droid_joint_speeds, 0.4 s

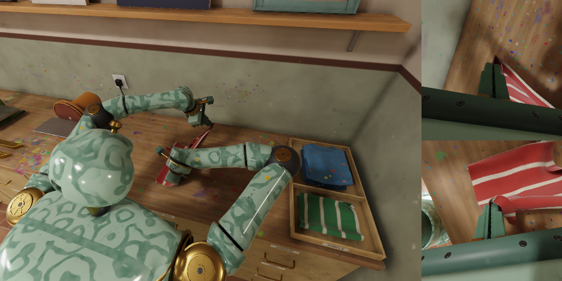R joints 125 30 -99 135 -122 73 3, 408 -13 106, 33 37 -87, 94 -11 31, 2. L joints 124 4 -102 65 118 -68 -3, 665 -70 183, 45 -35 -82, -89 -18 -41, 2. Torso joints 219. Base. Camera -9 -299 738, 70 23 -68, 30 -95 -1

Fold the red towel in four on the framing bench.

[-0.04, 0.20, -0.08, 0.08, -0.02, -0.05, -0.12, 0.99, -0.11, -0.28, -0.02, -0.26, -0.10, 0.04, 0.05, 1.00, 0.000, 0.000, 0.000, 0.000]
